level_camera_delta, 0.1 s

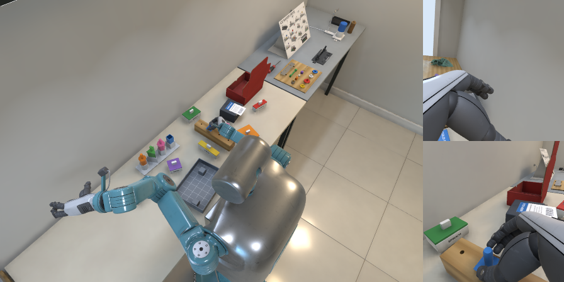R 37 1289 1113, -61 74 28, 42 0 91, 32, tips 15 23 124, 21 70 126, 4 71 125. L -424 837 417, -58 53 62, 73 0 68, 96, tips 15 12 123, 21 -106 124, 4 -106 125. Base. Camera 1381, 3 79 61, 100 -3 0

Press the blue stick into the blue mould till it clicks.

R500500500500500500494t500504500i500494500m500495500 L500500500 B500500500
